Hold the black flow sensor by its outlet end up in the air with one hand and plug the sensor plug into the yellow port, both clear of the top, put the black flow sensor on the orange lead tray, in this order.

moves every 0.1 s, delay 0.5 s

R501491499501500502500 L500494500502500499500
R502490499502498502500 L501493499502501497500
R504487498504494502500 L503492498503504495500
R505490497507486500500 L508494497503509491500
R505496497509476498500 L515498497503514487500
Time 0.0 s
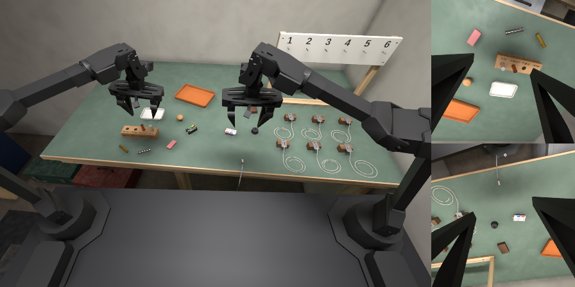C551 R524606354501600499400501502066 L441615371499600499400499502066

R505502496510467495500 L522500496504519482500
R505506497511460492500 L528502497505523478500
R505509497512456490500 L532503497506524475500
R505509498512454488500 L535502498508524473500
R505508498511453487500 L535499499511523472500
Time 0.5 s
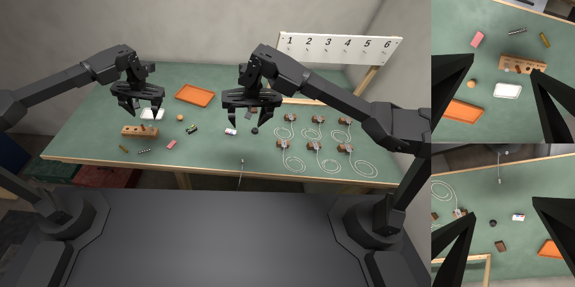C551 R525608355504600503401504490066 L443617371504600499401504510066

R505507498510453485500 L535497501513522472500
R505506498510453484500 L535498504515520472500
R504505499509454483500 L534503508516518473500
R503504499509454482500 L531505512518514474500
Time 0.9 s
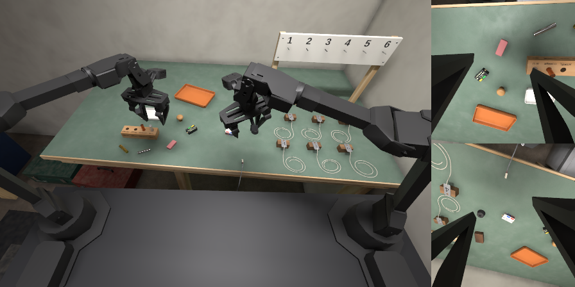C551 R526615354513598516416519449066 L453622370526597497410525536066

R503504500508455481468 L526506516519511476480
R502504499507455480500 L520508519520507479500
R501503499507455480500 L515510522521503482500
R500503499507456479500 L509512524521500486500
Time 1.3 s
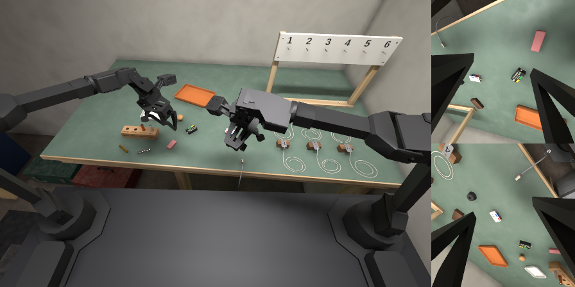C551 R527622354520593532458537417066 L464625371551586499432541560066

R499503498507456478500 L503514526520497489500
R498508498506457475500 L497518527519495493500
R496515497505457472500 L493522527518493497500
R496520497505457471500 L488527525516491500500
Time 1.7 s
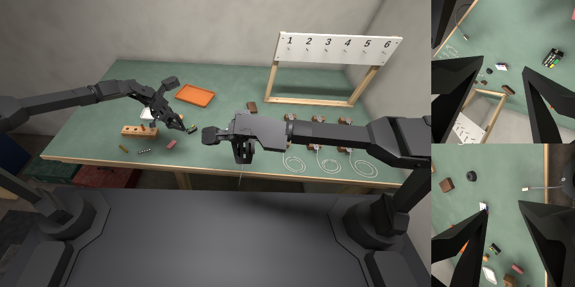C551 R527628354523585547512545412034 L472627376570571509450539577046

R495525496505458470500 L485531523513491503500
R496529495505460470500 L483533520510491504500
R496530495504462472500 L483534516507492505500
R497531495503467476500 L485531512505493505500
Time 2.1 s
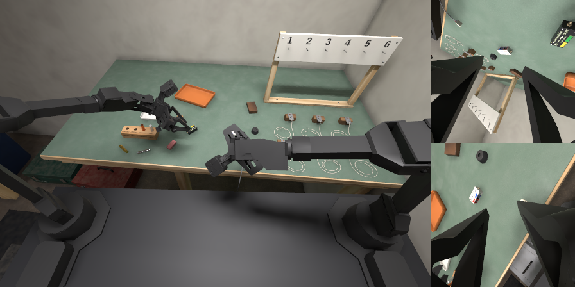C551 R527633354520576561562538432034 L472632383576560525453525584046

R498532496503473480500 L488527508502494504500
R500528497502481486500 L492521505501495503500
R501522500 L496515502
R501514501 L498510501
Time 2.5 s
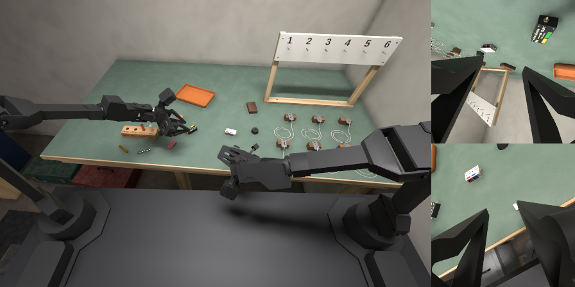C551 R526642353514568572594514468034 L468641389572558539446511583046

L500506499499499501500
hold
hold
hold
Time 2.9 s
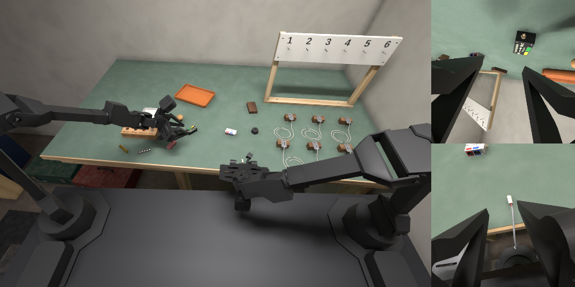C551 R526651352509564576600497491034 L466648392567560544442506581046

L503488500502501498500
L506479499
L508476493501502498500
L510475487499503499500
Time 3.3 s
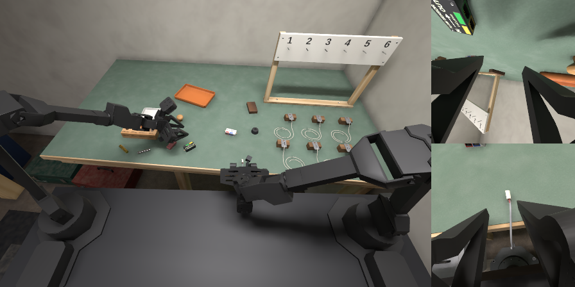C551 R526653352508564576600496493034 L465650391566561544441507580046

L512473483499504501500
L512475480498504503500
L511476479499504504500
L510477478499504505500
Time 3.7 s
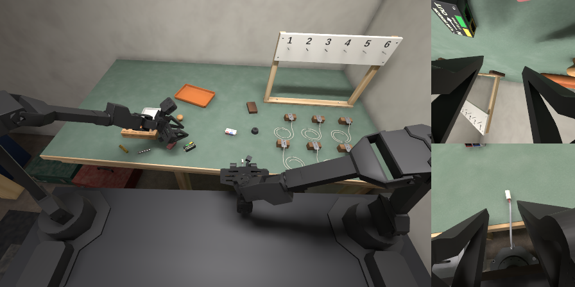C551 R526653352508564576600496493034 L466650390566562542441508580046

L509478479500503506500
L508479480500502506500
L507480481501501507500
L506481483502500507500
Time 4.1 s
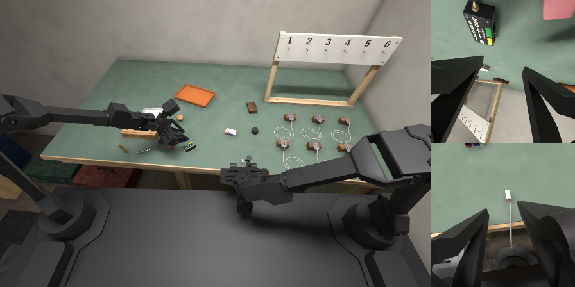C551 R526653352508564576600496493034 L468649383564568535442513581046

L505482486502500506500
L504482489503500505500
L504482493503500503500
L504481496504500501500
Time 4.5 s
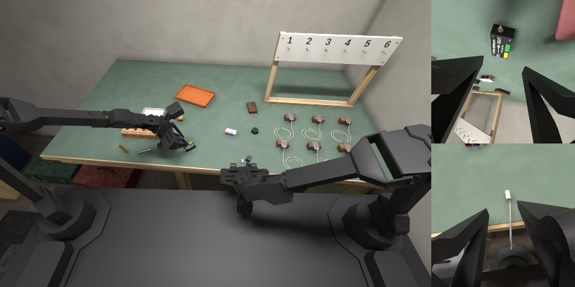C551 R526653352508564576600496493034 L469649376557576530441512580046

L505481499
hold
hold
hold
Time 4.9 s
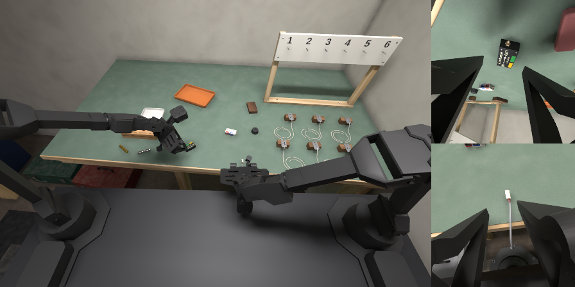C551 R526653352508564576600496493034 L469650372550581529439509579046

R500500502501500501490 L504490504502499497494
R501501503 L503499505501498498500
R503504506501501500500 L502506508500496498500
R505507509500502500500 L502512509499495497500
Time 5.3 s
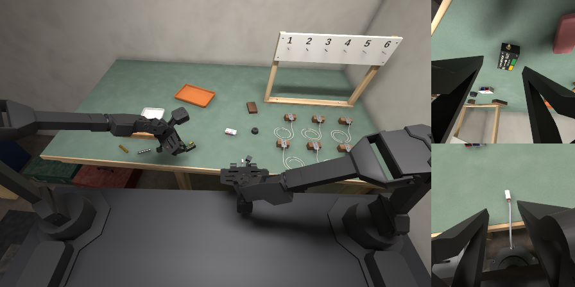C551 R526653352508564576600496493034 L469650370547583530439506579046

R506509511 L501516509499495497500
R506510512500502500500 L501515508500495497500
R505509512 L500512505
R505508510501502500500 L499508503
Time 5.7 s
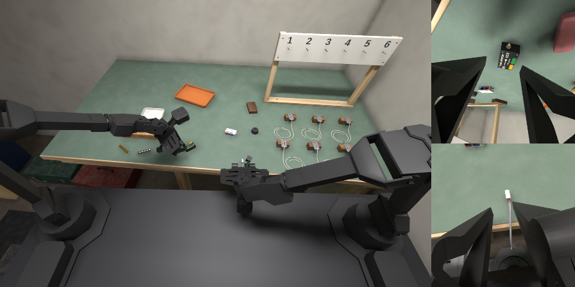C551 R526654352508564576600496492024 L469650371548582530438507578040

R504505508 L499505502
R503503506
hold
R501500503
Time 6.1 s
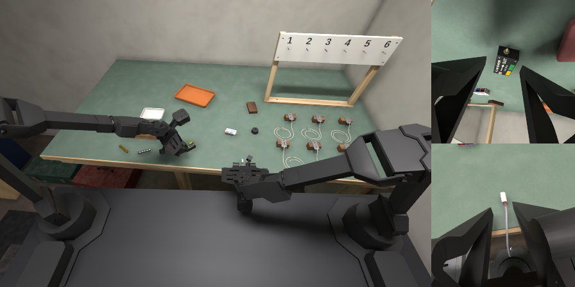C551 R527657355510564576599496490024 L470655373548581532435509576040

R501499502500500501500
hold
R500499502
R500500503 L500499503
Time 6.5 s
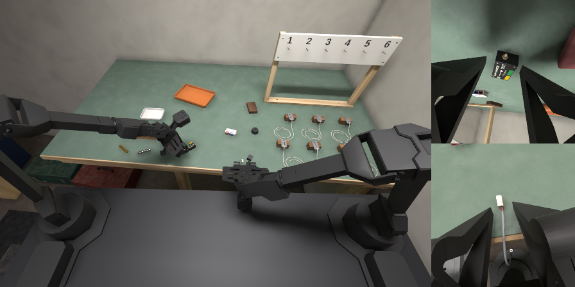C551 R528659357511564576599496489024 L470656373548581532434509575040

R499502505501499502491 L501499504
R499503505501499503500 L500501504500499500500
R499503505 L499503503500498500500
L499503503
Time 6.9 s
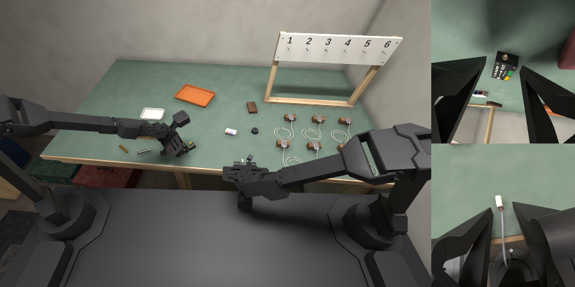C551 R528659357511564576599496489024 L470656373548581532434509575040

R500502503500499501486 L500502503500499499460
hold
hold
hold
hold
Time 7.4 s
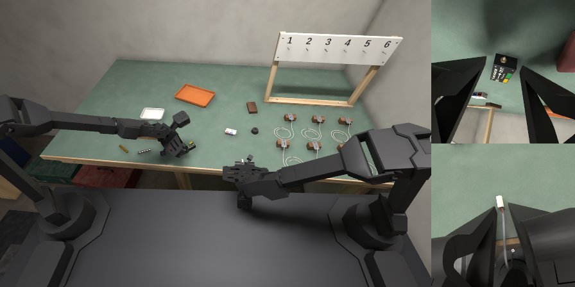C551 R528660358509564576599498489014 L469658373547582532434509574040

hold
L500500501501500500500
R500493502500501502500 L501493502501500499500
R496477503501501505500 L505480504503500497500
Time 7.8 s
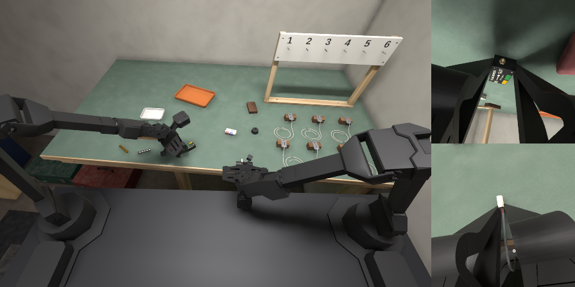C551 R527660358508563577600499490005 L469658374548582532434510574024

R494462504499506510500 L506470505503502497500
R495449505496513518500 L507461505503505498500
R495443505493521527500 L506454506503510499500
R496449503488528534500 L504452505503515501500
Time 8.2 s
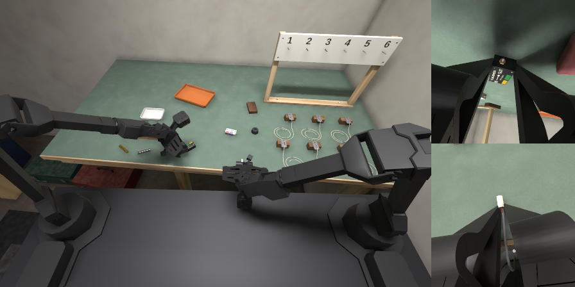C551 R527660358508563577600499491005 L469658374548582532434510574024

R496458501485534538500 L503459503501520502500
R494464500483536540500 L503470501499524503500
R491468500483537541500 L504476499498526501500
R488469500483538541500 L505478498499527499500
